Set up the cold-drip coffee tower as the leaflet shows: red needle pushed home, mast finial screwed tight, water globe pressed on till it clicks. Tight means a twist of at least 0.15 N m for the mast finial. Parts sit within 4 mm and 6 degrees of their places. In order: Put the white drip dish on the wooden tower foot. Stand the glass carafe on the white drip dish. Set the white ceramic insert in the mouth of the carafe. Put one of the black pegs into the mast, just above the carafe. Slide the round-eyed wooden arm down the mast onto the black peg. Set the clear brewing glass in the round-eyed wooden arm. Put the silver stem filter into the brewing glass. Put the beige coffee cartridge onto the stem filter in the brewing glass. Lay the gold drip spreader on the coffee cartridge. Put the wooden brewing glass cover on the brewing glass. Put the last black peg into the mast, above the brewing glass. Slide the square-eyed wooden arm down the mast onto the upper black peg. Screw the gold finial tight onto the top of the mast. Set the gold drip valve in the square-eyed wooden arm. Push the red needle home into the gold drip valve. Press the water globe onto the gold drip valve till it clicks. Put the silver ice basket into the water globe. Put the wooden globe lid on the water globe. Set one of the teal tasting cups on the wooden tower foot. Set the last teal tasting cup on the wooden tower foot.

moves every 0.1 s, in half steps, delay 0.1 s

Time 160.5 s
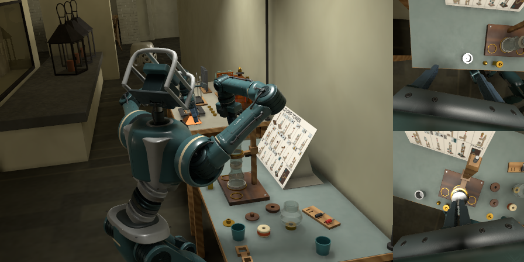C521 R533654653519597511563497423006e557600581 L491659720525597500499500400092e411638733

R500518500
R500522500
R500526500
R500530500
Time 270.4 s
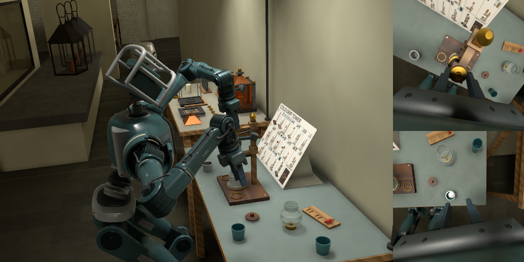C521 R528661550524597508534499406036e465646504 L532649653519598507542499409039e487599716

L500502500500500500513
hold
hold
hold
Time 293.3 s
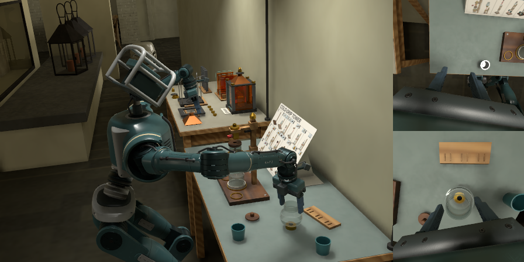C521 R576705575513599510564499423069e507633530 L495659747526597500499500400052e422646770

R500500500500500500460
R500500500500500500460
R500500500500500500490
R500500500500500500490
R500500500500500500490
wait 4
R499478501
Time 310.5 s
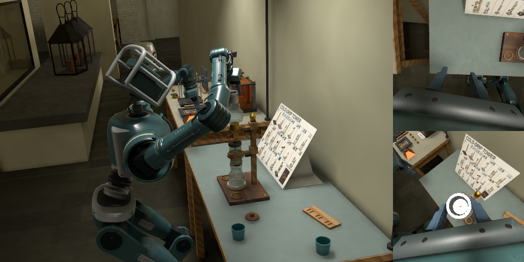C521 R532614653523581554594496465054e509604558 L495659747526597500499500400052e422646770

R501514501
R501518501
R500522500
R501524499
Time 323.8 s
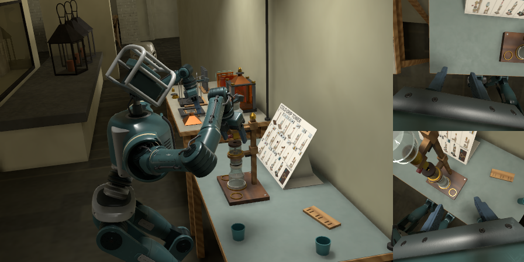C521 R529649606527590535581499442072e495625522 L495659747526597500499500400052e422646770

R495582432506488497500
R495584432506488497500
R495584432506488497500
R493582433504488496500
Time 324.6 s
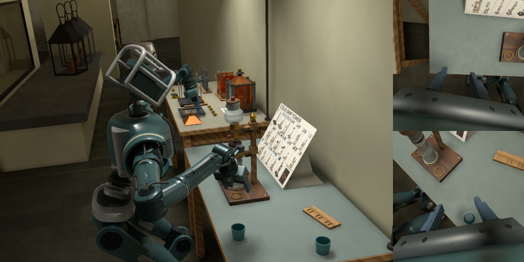C521 R527685576523585548591499458072e459648503 L495659747526597500499500400052e422646770

R496582442506490497500
R496576456504490499500
R497562472
R500542486
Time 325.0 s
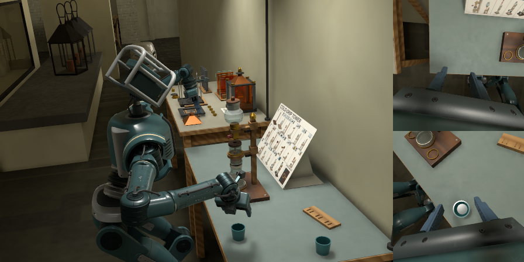C521 R525702565520583553594500465072e448651503 L495659747526597500499500400052e422646770

R500522494
hold
hold
hold
hold
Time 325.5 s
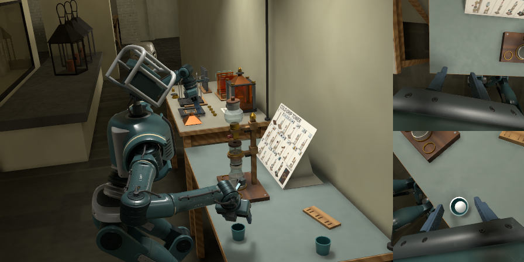C521 R525706564520583552594500465072e448651503 L495659747526597500499500400052e422646770

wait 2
R499516501
R499530504503500500500
R499538504
R499538501
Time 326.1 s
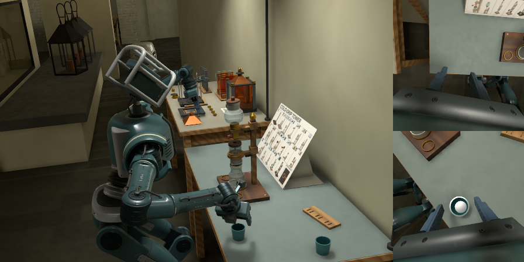C521 R525710564520582553594500465072e448650503 L495659747526597500499500400052e422646770

R500532500
R500522500
R500512500
hold
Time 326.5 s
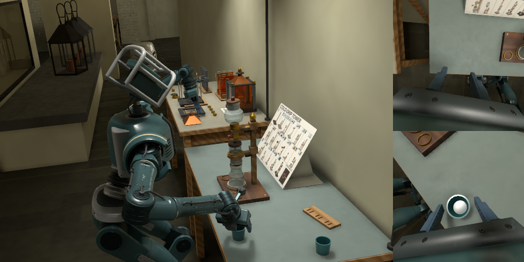C521 R525716564520582553594500465072e450650503 L495659747526597500499500400052e422646770

hold
R500500500500500500460
R500500500500500500460
R500500500500500500460
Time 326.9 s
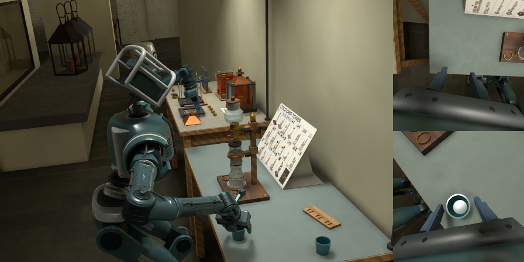C521 R525717564520582553594500465070e450650503 L495659747526597500499500400052e422646770

R500498500500500500460
R500498500500500500460
R500500500500500500490
R500500500500500500490
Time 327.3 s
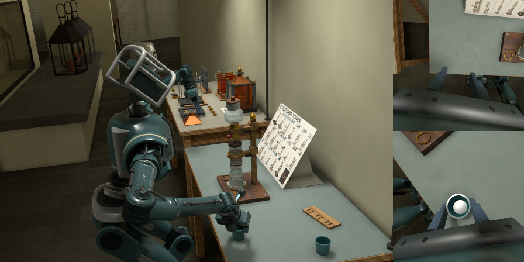C521 R525717564520582553594500465051e450650503 L495659747526597500499500400052e422646770

R500500500500500500490
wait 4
R500478500
R499456501
R499440504500502500500
R501432507500504500500e487508501
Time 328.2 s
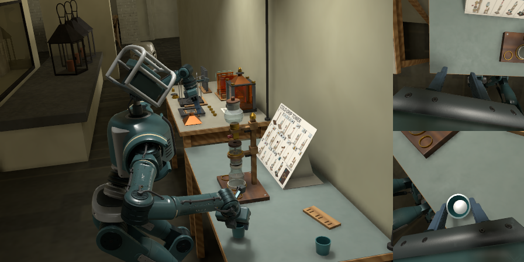C521 R525712565520582553594500465051e449650503 L495659747526597500499500400052e422646770

R500416511500506500500e489510500
R501400516500510500500e496504499
R501392518500512500500e507500499
R503392520500510500500e521500499
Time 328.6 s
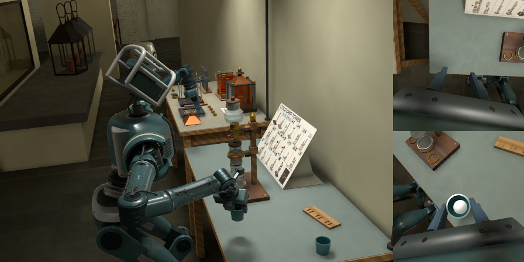C521 R525694567523582552591500460051e447651503 L495659747526597500499500400052e422646770

R501392521501510501500
R500392523501512501500
R500396531500512500500
R497402542500514500500
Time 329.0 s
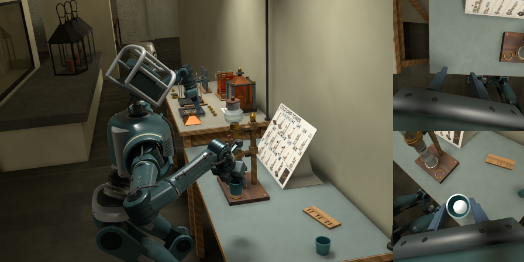C521 R526670571527582550588500452051e453650503 L495659747526597500500500400052e422646770

R492414561500514500500
R488428576501514499500
R484446589503514500500
R479464599501514501500
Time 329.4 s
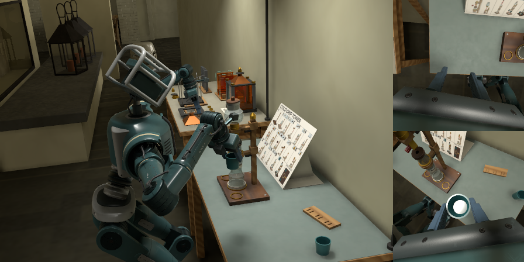C521 R524651584533582546582499443051e468643505 L495659747526597500500500400052e422646770

R478482603501514501500e582440543
R477494604500512500500e579434552
R477498604501512499500e579434563
R477500607503512500500e579432577
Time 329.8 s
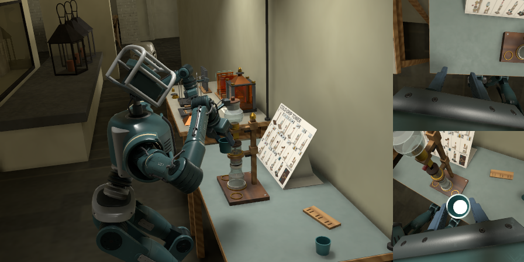C521 R520646605537583542576499434051e486630514 L495659747526597500500500400052e422646770

R475500606501512501500e573430591
R477500604501510501500e563432601
R478502606501512501500e553432611
R479508604501512501500e541438619
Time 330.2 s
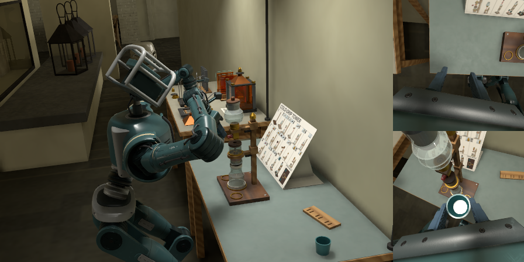C521 R514646628541582539569499428051e502615534 L495659747526597500500500400052e422646770

R484520603500512500500e533450622
R489534600500514500500e527464622
R499552591503516500500e525482613
R509570578503516500500e523500603
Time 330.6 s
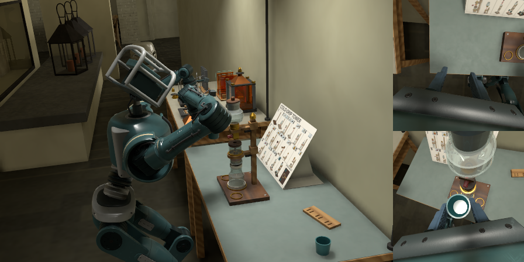C521 R511650651545583534562499421051e510604561 L495659747526597500500500400052e422646770

R518586561501514501500e523518586
R526596547501512501500e523532572
R531600534500512500500
R534602526500512500500
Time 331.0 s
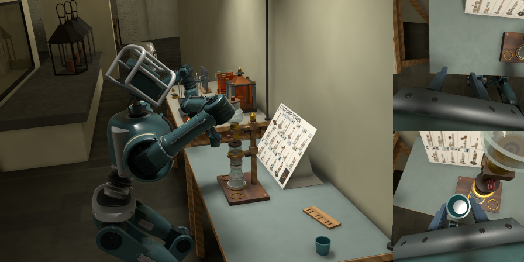C521 R513665664548582530554500416051e515606581 L495659747526597500500500400052e422646770

R535602524501512501500
R534604523501512501500
R530600519500512500500e514554548
R525592514500510500500e511550540
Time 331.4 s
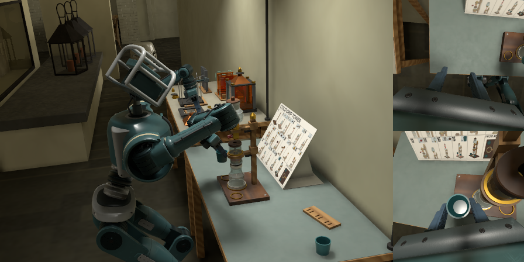C521 R521690671550582526545500411051e520618592 L495659747526597500499500400052e422646770

R517570509e508542526
R508548503500502500500
R503524500
R501508499
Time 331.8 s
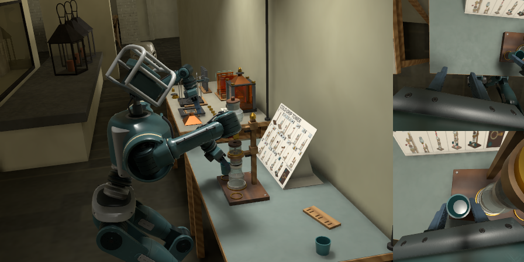C521 R524706673552582523541500409051e521627599 L495659747526597500499500400052e422646770

hold
hold
hold
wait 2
R499506501499500499500
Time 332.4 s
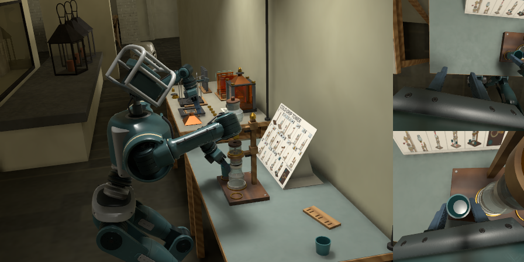C521 R525707673552582523541500409051e522628599 L495659747526597500499500400052e422646770

R497514503
R500516503499500499500
R501514501500500497500
R500514500
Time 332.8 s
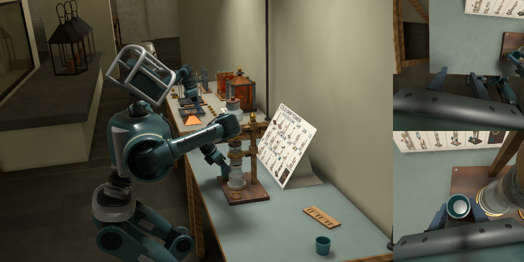C521 R524709674553582522541498409051e522629600 L495659747526597500499500400052e422646770

R499512499
R500508500
hold
hold
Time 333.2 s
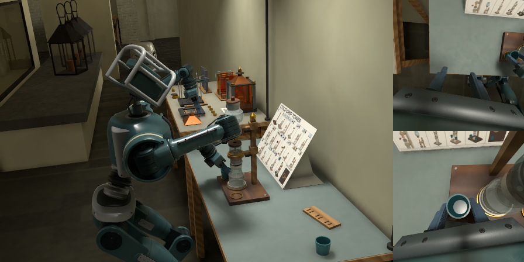C521 R524711674554581523541498409051e522631601 L495659747526597500499500400052e422646770

R500500500499500501514
hold
hold
hold
hold
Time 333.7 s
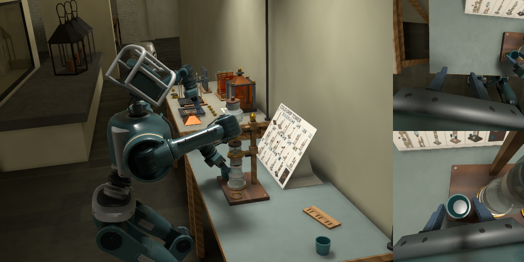C521 R524711674553582522541498409065e522631601 L495659747526597500499500400052e422646770

hold
R500478500
R499452499
R496436496e492456483
R487428490500498500500e489450480
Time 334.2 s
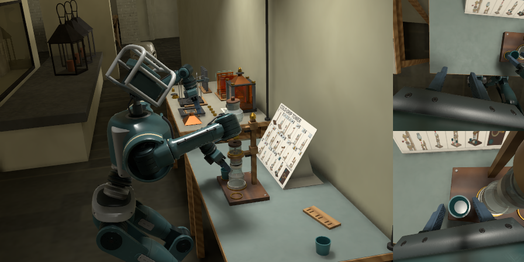C521 R524706674553582522541498409065e521628600 L495659747526597500499500400052e422646770

R468422479499498501500e489446469
R451422464499498504508e485448465
R440424458497496506500
R438424454496496504500
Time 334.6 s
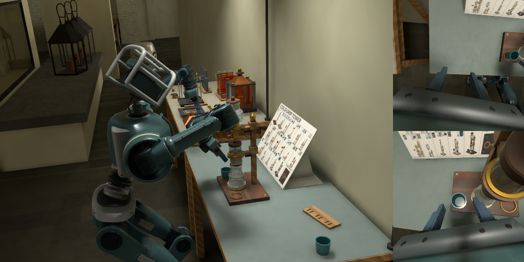C521 R518690669552583523542498409068e519617594 L495659747526597500499500400052e422646770

R444424446496496504500
R454428439497496506500
R472436426497496506500
R494446414496496507500e484486392
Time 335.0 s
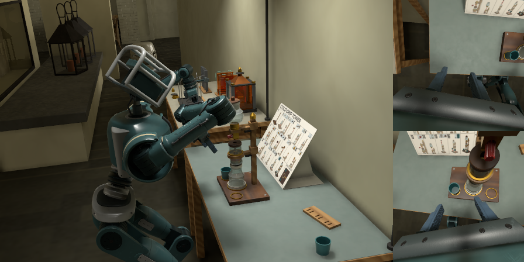C521 R506674658548585523546498411073e515607582 L495659747526597500499500400052e422646770

R516460405496496507500e484506375
R536476403497496506500e481528367
R550490406497496506500
R559496409497498506500
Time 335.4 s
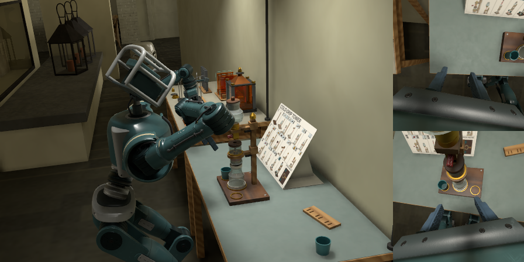C521 R508664638543587523549498413073e512608557 L495659747526597500499500400052e422646770

R562500411497498506500
R562500411497498503500
R562500411497498503500
R563500413496496504500e445544427
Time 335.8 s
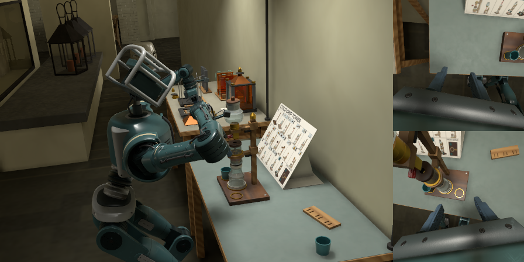C521 R521664619539589522551499414073e504621532 L495659747526597500499500400052e422646770

R563502413496496504500
R562500411497498503500
R562500411497498503500
R562500411497496503500
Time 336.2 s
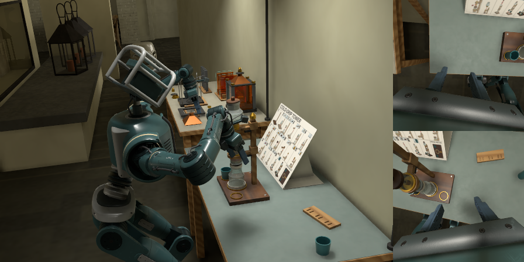C521 R534664600535591522553499415073e493631518 L495659747526597500499500400052e422646770

R562500411496496504500
R562500411496498504500
R562500414497498503500e485508490
R563500413497496503500e487500493
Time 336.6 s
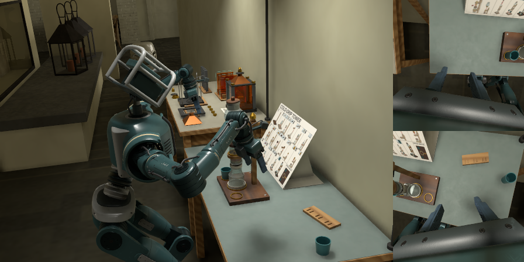C521 R547665580531593521556500417073e486637513 L495659747526597500499500400052e422646770

R563504413497496503500e500502500
R564510414494496503500e506502503
R567520420494498503500e517502509
R568530424497498503500
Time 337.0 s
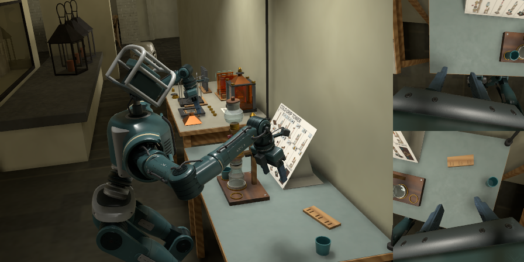C521 R559665564528594520558500418073e485637512 L495659747526597500499500400052e422646770

R570546431497496503500
R568556441496496504500
R567568454496496504500
R564578465494496503500
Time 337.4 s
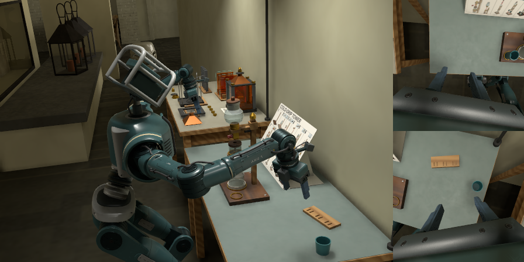C521 R575675546524595519560501420073e491638516 L495659747526597500499500400052e422646770

R562586472496496501500
R561588476496498501500e549520541
R551586481497498503500e549520544
R540578486497498503500
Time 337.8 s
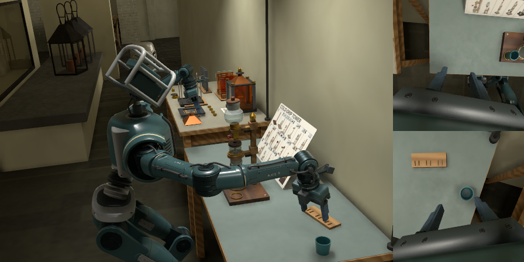C521 R588693539521596517563500422073e502642524 L495659747526597500499500400052e422646770

R526564495
R514546500
R506524500
hold
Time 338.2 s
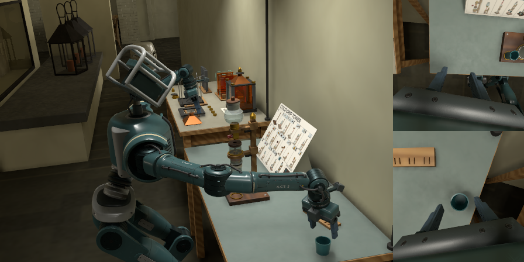C521 R594706537519597516563500423073e508647530 L495659747526597500499500400052e422646770

hold
hold
hold
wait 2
R499514501
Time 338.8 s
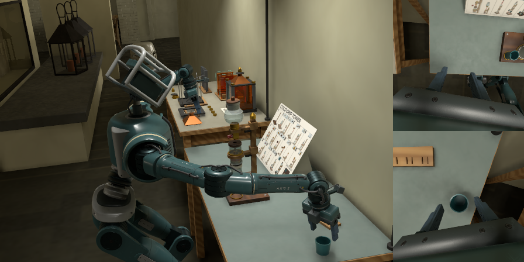C521 R594707537519597516563500423073e509648530 L495659747526597500499500400052e422646770

R497528500
R499538499499500499500
R499536499
R500530500
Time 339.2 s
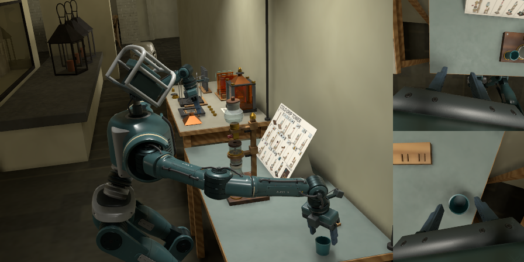C521 R594712537520597516563499423073e508650530 L495659747526597500499500400052e422646770

R500520500
R500512500
R500504500
hold
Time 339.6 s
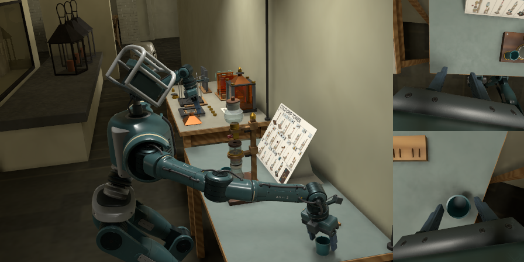C521 R594717536520597515563499423073e508652530 L495659747526597500499500400052e422646770

R501498501500498500460
R500498500500500500460
R500500500500500500460
R500500500500500500460
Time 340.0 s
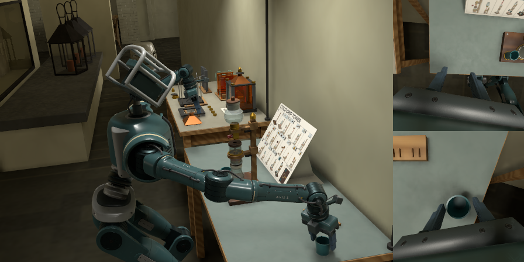C521 R594717537520597515564499423060e509652531 L495659747526597500499500400052e422646770

R500500500500500500460
R500500500500500500490
R500500500500500500490
R500500500500500500490
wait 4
R496480504
